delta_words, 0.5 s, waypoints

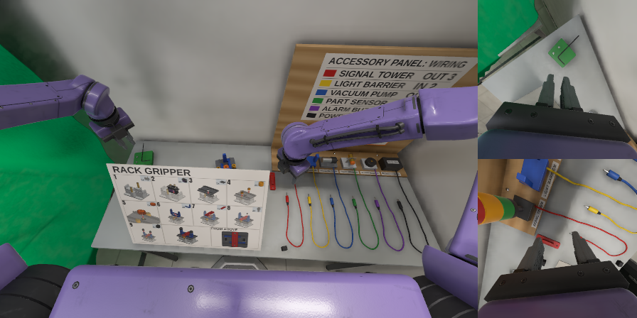R 176 589 316, 13 99 8, 53 0 -85, 56. L -378 517 394, -7 100 7, 71 0 71, 17. Base. Head 1 58. Camera 1538, 0 84 54, 100 0 0

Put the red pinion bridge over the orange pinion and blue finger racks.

R left 40 down 17 away 16 tipnear 2 cw 31 tipleft 7 L left 58 down 107 away 45 tipnear 3 ccw 25 tipright 5 B500500500
